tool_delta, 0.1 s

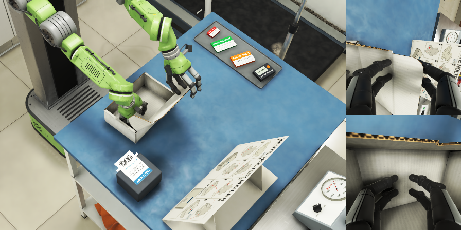R -40 1558 981, 19 95 24, 57 -30 77, 22, tips 18 -18 146, 18 20 146, -18 20 146, -18 -20 147. L 144 1348 958, 42 84 -34, 66 -54 -51, 52, tips 19 34 147, 18 -34 146, -18 -33 146, -18 34 146. Base. Camera 1581, 6 84 53, 100 -7 0

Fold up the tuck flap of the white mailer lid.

R507496518499502500516t499484504i500500500m500499499r500479505 L499491496472500500499t500500500i500500500m500500500r500500500 B500500500
